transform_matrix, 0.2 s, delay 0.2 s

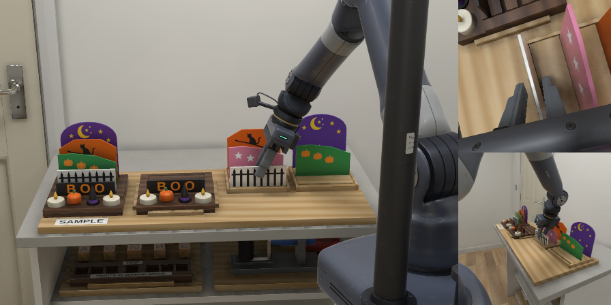R 529 128 72, 13 41 -90, 95 -31 0, 23. Camera -976 774 708, 88 -33 -34, -36 -93 -1
matrix: 0.278 0.952 0.130 0.529 0.857 -0.307 0.414 0.128 0.433 -0.004 -0.901 0.072; gripper: 0.023

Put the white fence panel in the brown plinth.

matrix: 0.276 0.952 0.133 0.529 0.861 -0.307 0.406 0.128 0.428 0.002 -0.904 0.072; gripper: 0.000
